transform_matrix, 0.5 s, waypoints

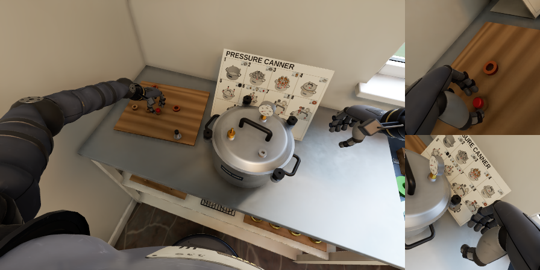R 482 -300 277, 0 0 -100, 96 27 0, 34, tips 16 22 124, 21 71 125, 4 72 125, -13 72 121, -28 74 109. L 662 338 46, 0 0 -100, -93 36 0, 34, tips 15 -22 124, 23 -70 125, 6 -72 125, -10 -40 66, -22 -40 59. Base. Head 12 57. Camera 119 14 728, 54 11 -84, 20 -98 0
right matrix: -0.267 0.964 0.000 0.482 0.964 0.267 -0.002 -0.300 -0.002 0.000 -1.000 0.277; gripper: 0.034; thumb: 0.016 0.022 0.124; index: 0.021 0.071 0.125; middle: 0.004 0.072 0.125; ring: -0.013 0.072 0.121; little: -0.028 0.074 0.109
left matrix: -0.363 -0.932 -0.005 0.662 -0.932 0.363 0.001 0.338 0.001 0.005 -1.000 0.046; gripper: 0.034; thumb: 0.015 -0.022 0.124; index: 0.023 -0.070 0.125; middle: 0.006 -0.072 0.125; ring: -0.010 -0.040 0.066; little: -0.022 -0.040 0.059
base: 0.000 0.000 0.000
head: 0.201 0.991

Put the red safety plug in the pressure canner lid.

right matrix: -0.264 0.965 0.003 0.483 0.965 0.264 0.000 -0.300 -0.001 0.003 -1.000 0.277; thumb: 0.015 0.022 0.124; index: 0.022 0.072 0.125
left matrix: -0.377 -0.926 0.000 0.662 -0.926 0.377 -0.003 0.338 0.003 -0.002 -1.000 0.038; gripper: 0.029; thumb: 0.015 -0.025 0.124; index: 0.023 -0.069 0.126; middle: 0.006 -0.070 0.126; little: -0.021 -0.040 0.060
base: 0.000 0.000 0.001
